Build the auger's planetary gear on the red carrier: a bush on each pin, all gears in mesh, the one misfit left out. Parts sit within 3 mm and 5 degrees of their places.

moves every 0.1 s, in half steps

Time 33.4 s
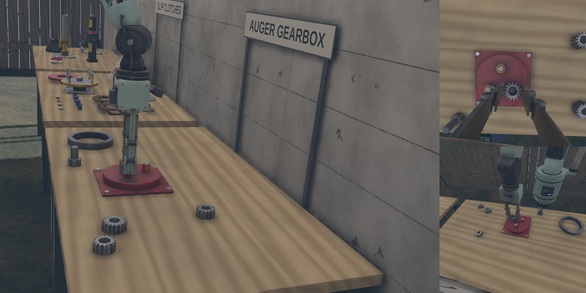C517 R446619579500600500525500403049e387432581

R500510500
R500510500
R500510500
R500510500
R500508500
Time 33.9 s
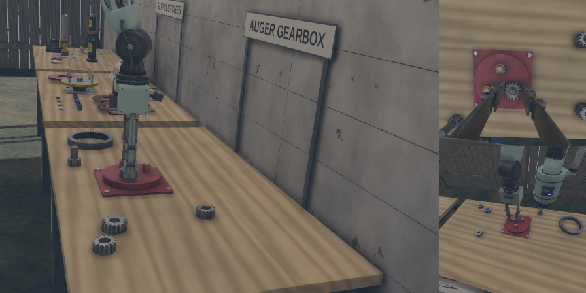C517 R447622579500600500525500403049e389434581

R500506500
hold
hold
R500502500500500500519
hold
hold
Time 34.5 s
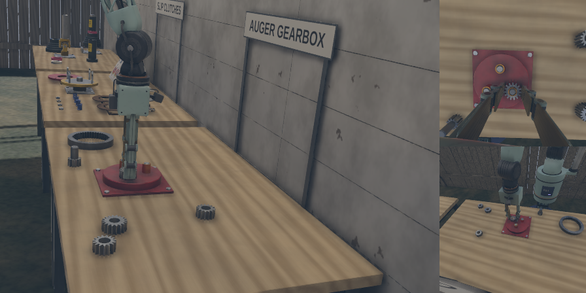C517 R447622579500600500525500403055e390434581

hold
hold
hold
R500488500
R500466500
R512450491
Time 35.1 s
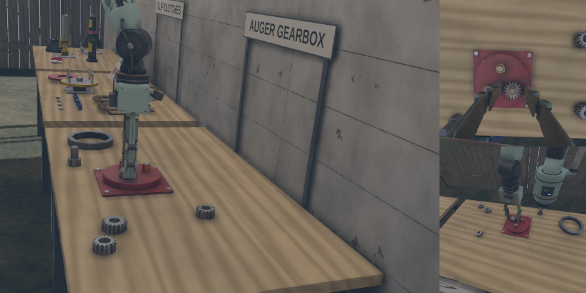C517 R446620579500600500525500403068e388432581

R541452473500498500500
R568472453500496500500
R582494444500496502500
R587510440500494500500
R589520440500494498500
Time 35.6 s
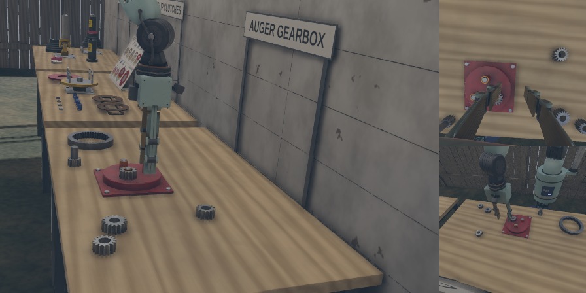C517 R463613568499600501528501404068e391436575

R587520440500494498500
R589520440497494497500
R589520440497494497500
R587516440499494496500
R586520441499494496500
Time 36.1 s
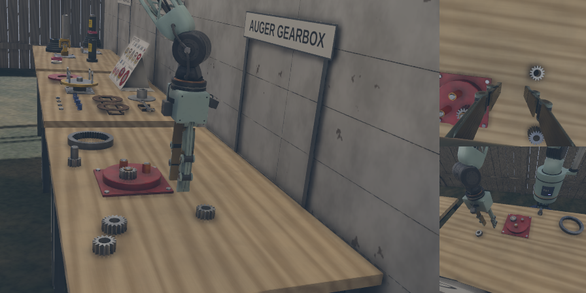C517 R486618552498600501533502406068e404451565

R582520444497494495500
R573518450497496495500
R555518462
R534514476
R514508491
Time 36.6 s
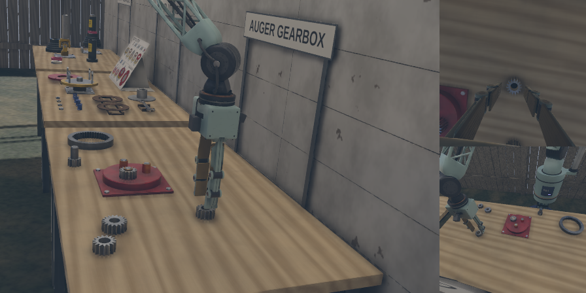C517 R503622541498600501536502407068e413464559

hold
hold
hold
R500516500
R498532500
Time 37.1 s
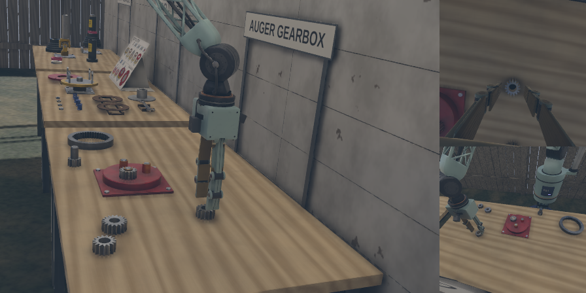C517 R503623541500600500536500407068e413464559

R498538502
R498528502
R500516500
hold
hold
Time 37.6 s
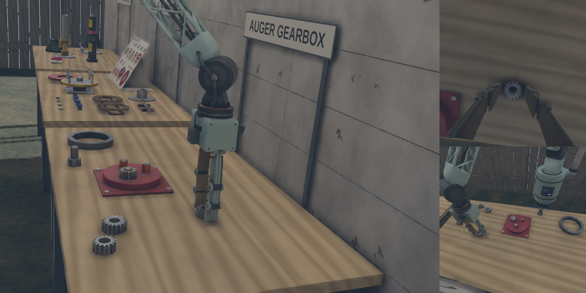C517 R503630541500600500536500407068e416468559

hold
R500500500500500500460
R500500500500500500460
R500500500500500500460
hold
R500500500500500500460
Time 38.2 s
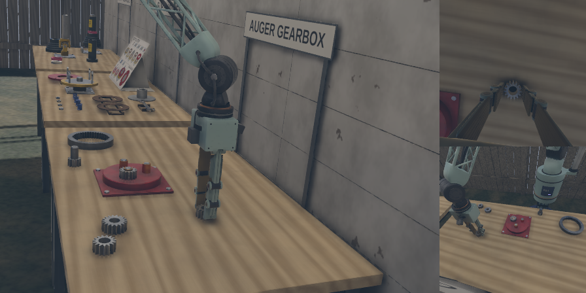C517 R503629541500600500536500407052e415468559

R500500500500500500490
R498500502500500500490
R487494515500500500490
R470486533
R454474553500502500500
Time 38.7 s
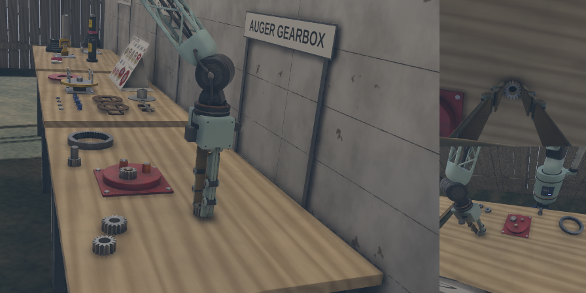C517 R500628544500600500536500407049e414465560

R442466565500504500500
R435464571500506502500
R434464573501506504500
R436464575
R436464575503504505500
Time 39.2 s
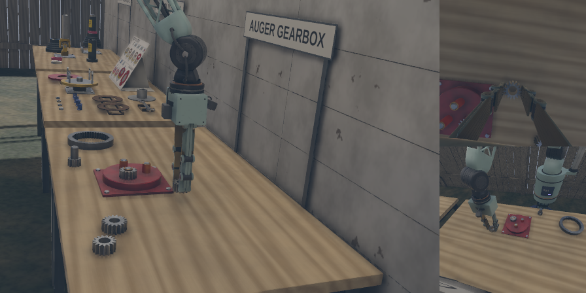C517 R484620563502600499532498405049e403448572

R434464573503506505500
R434466573503506503500
R434464573501506504500
R436466573501506504500
R438476573
